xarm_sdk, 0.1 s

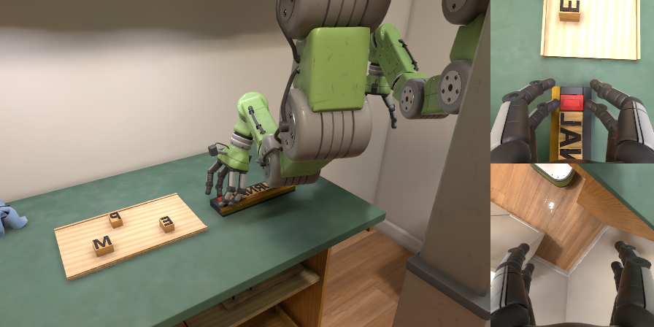R 433 -405 170, 0 1 -100, 82 57 0, 126, tips 18 -74 147, 18 74 147, -18 74 147, -18 -74 147. L 468 147 43, 0 43 -90, 100 0 0, 52, tips 18 34 147, 18 -34 147, -18 -28 145, -18 29 145. Base. Camera -263 550 552, 75 -50 -44, -55 -83 0
right.set_servo_cartesian([432.9, -405.3, 170.3, 179.8, -0.3, 124.8])
right.set_gripper_position(850)
right.move_thumb(18.4, -73.8, 146.7)
right.move_index(18.4, 73.7, 146.7)
right.move_middle(-18.4, 73.7, 146.7)
right.move_ring(-18.4, -73.7, 146.7)
left.set_servo_cartesian([468.4, 147.0, 43.0, 179.9, -25.4, 90.2])
left.set_gripper_position(351)
left.move_thumb(18.4, 34.1, 146.5)
left.move_index(18.4, -33.9, 146.7)
left.move_middle(-18.4, -27.6, 144.8)
left.move_ring(-18.4, 28.7, 145.4)
base.move(0.0, 0.0, 0.0)

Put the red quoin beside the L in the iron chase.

right.set_servo_cartesian([433.0, -405.4, 170.3, 179.8, -0.2, 124.8])
left.set_servo_cartesian([468.3, 147.0, 42.9, 179.9, -25.4, 90.3])
left.set_gripper_position(353)
left.move_thumb(18.4, 33.6, 146.3)
left.move_index(18.4, -33.7, 146.7)
left.move_middle(-18.4, -32.6, 146.8)
left.move_ring(-18.4, 33.7, 146.4)
